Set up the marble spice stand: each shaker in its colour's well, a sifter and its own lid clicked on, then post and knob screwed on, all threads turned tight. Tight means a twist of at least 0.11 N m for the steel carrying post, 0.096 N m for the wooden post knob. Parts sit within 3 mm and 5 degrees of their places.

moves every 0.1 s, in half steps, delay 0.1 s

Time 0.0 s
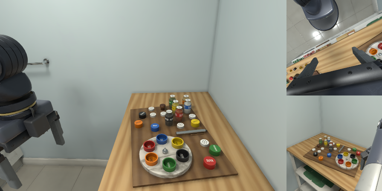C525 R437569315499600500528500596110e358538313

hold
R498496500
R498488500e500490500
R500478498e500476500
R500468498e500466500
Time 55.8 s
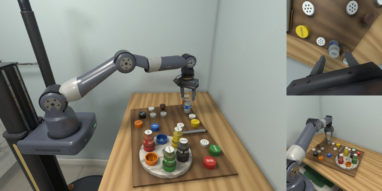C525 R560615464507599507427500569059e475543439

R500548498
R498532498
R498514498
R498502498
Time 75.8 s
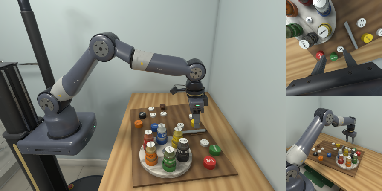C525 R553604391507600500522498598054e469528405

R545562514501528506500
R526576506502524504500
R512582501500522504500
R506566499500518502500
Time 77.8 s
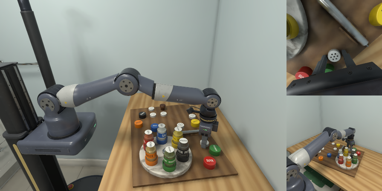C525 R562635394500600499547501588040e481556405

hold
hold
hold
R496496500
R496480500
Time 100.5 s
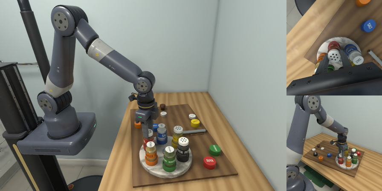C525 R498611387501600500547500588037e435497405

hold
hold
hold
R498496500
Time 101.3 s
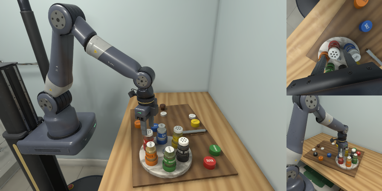C525 R498604388501600499548500588054e432494406

R514484543502504502500
R522508566500504500500
R528524587500504500500
R529530595500504500500
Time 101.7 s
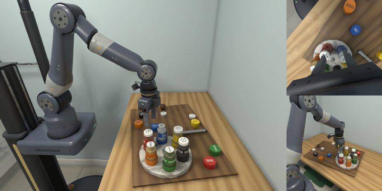C525 R503604402500600500551500586054e434495411

R531530597500504500500
R533530599502504498500
R533532601502504498500
R533532601502504500500
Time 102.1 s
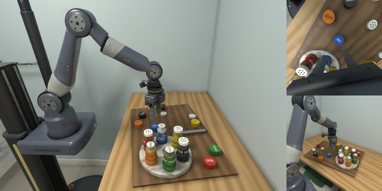C525 R510611423500600500553500585054e443500420

R531530599502504500500
R533530599500504498500
R531530597500504498500
R531530597502504500500
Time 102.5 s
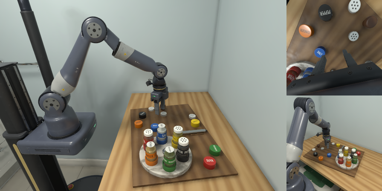C525 R517618445500600499556501583054e451508430

R528528589502504500500
R523526572502504498500
R512526541
R504528516500502500500
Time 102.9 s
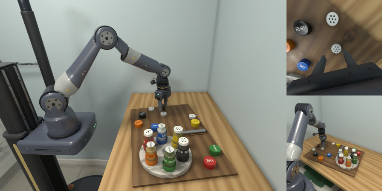C525 R523625461500600500558500581054e457516439

R500516502
R498504498
hold
R498498498
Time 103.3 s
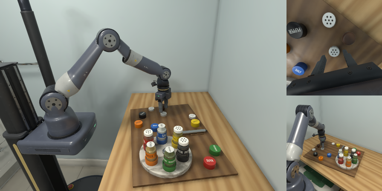C525 R523627461500600499558501581054e458517439

hold
hold
hold
R496498496
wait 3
R498516500
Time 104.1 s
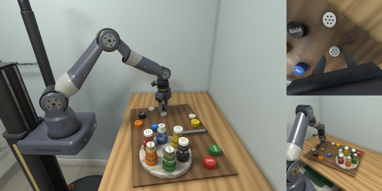C525 R523627461500600499558501581054e458517439

R500532500
R500538500
R498530498502500498500
R496518498
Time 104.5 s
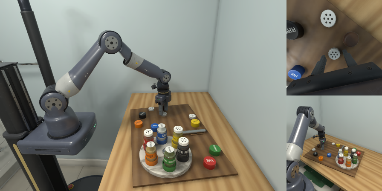C525 R523634461500600500558501581054e461521440

hold
R498496498500500500500
R500496498
hold
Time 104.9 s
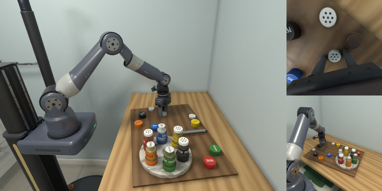C525 R523635461500600500559500581054e461521440

R498498500500500500470
hold
hold
hold
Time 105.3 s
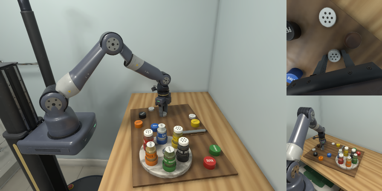C525 R523635461500600500559500581038e461521440

hold
hold
R498496496
R497482492
R495464486
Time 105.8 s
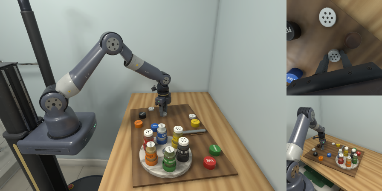C525 R523634461500600500559500581037e461520440

R491456463
R488454439
R486454418
R486454410
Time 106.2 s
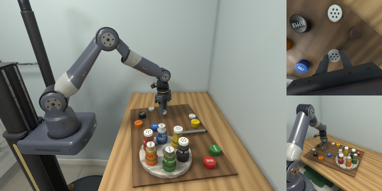C525 R521625452500600500558500581037e456513433

R485452404
R483452402
R483454404
R484454408
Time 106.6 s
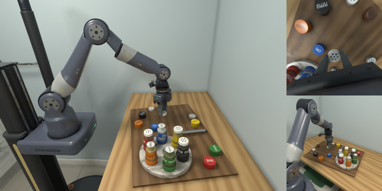C525 R518615431500600501558499581037e449505422

R484454408
R483454406
R484456408498500500500
R486462416
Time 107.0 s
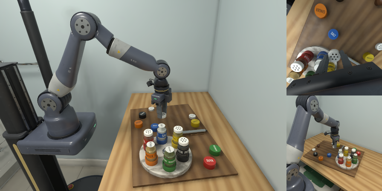C525 R515605411500600501558499581037e443500413

R488480435
R493500451
R495520471
R497528488
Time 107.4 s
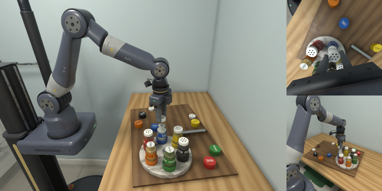C525 R513603398500600500558500581037e442500409

R498518496
hold
hold
hold
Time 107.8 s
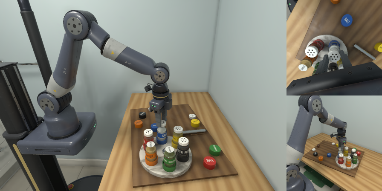C525 R513606397500600500558500581037e443501409

hold
hold
R498500502
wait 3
R498502500
R498508500
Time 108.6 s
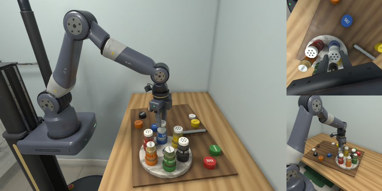C525 R513607397500600500558500581037e443501409

R498514500
R498518500
R498524500
R498528498
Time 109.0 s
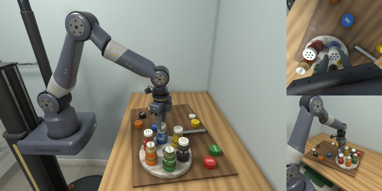C525 R513610398500600500558500581037e445502408

R498528500
R498530500
R498518500
R498504500
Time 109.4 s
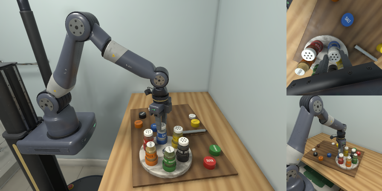C525 R513610398501600500558500581038e445502408

R498500500
hold
hold
R498500500500500500517
hold
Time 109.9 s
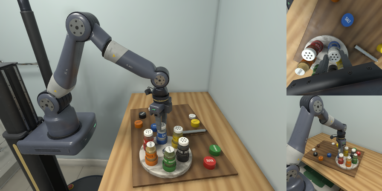C525 R513610398500600500559500581038e445502408

hold
hold
hold
hold
R498490498
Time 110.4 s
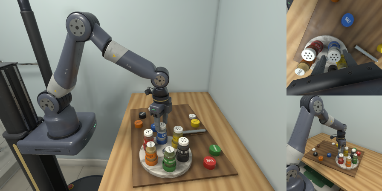C525 R513611398500600500558500581054e445502408

R498470498
R502456502500498498500
R507452509498496498500
R518470522498496498500
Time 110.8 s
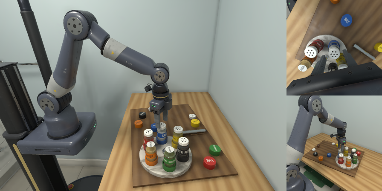C525 R514604398501600500558500582054e441500409

R533494537
R549514553498496498500
R562526564498496496500
R566530570498496496500
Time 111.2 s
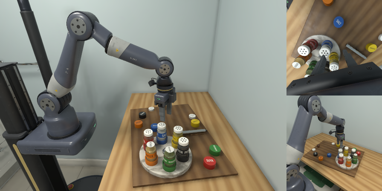C525 R523604407503600498555500583054e448504414

R568530571498496496500
R570532573498496496500
R568532573498496496500
R570530573498494496500
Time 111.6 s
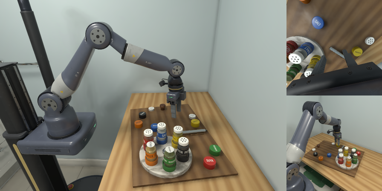C525 R538611423505600497553500585054e460516422

R568530571
R570530573500496496500
R568530571498494496500
R562528566498496496500
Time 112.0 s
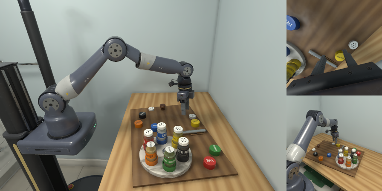C525 R553618439507600496550500587054e472533430

R555526557500496496500
R538524540500498496500
R518528518
R506522505
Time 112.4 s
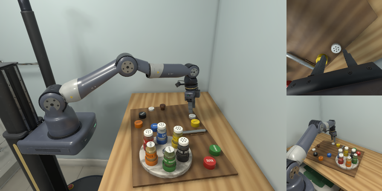C525 R564624450509599495548500588054e477549435

hold
hold
hold
hold
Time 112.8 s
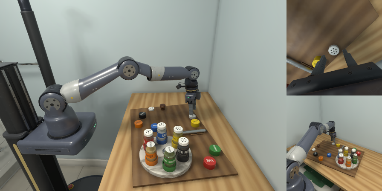C525 R564627450509599495548500588054e478550435

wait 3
R496516498
R496534498
R498538498
R498530498
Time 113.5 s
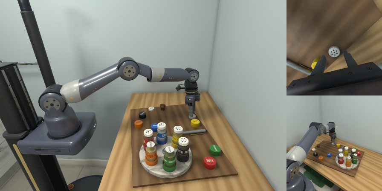C525 R564632450509599495548500588054e478552436

R498516498
hold
R498498498
hold
